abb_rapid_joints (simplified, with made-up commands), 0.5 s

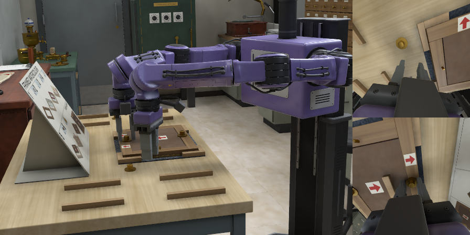R joints 94 4 87 41 -49 -111 1, 645 -62 40, -1 0 -100, 95 -31 0, 30. L joints 97 13 79 44 67 107 128, 661 138 42, 1 0 -100, -75 -66 0, 35. Torso joints 626. Camera 1196 1277 463, -46 -85 -25, -87 49 -4
T_ROB_R: MoveAbsJ [93.9,4.0,86.6,40.6,-48.8,-111.4,1.1], v10, fine, tool0;
T_ROB_R: g_MoveTo 30.4;
T_ROB_L: MoveAbsJ [97.3,13.0,78.9,44.3,67.5,107.1,128.0], v10, fine, tool0;
T_ROB_L: g_MoveTo 34.9;
Set_torso [626.4];

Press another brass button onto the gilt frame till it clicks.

T_ROB_R: MoveAbsJ [94.5,11.5,90.4,50.1,-48.9,-115.6,2.3], v80, fine, tool0;
T_ROB_L: MoveAbsJ [99.2,11.6,77.8,43.1,67.4,107.6,117.9], v40, fine, tool0;
Set_torso [627.8];
